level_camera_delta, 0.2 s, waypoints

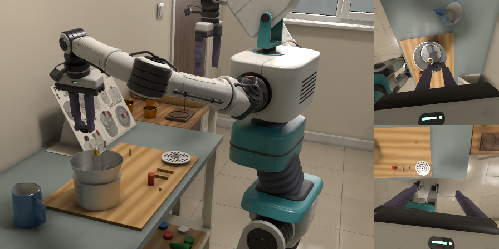R 90 382 1663, 0 100 0, 49 0 87, 128. L -276 481 1258, 4 99 16, -95 -1 32, 30. Base. Camera 738, 2 34 94, 100 -5 0

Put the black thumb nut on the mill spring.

R500500500500500500500 L528522501501475499470 B500500500
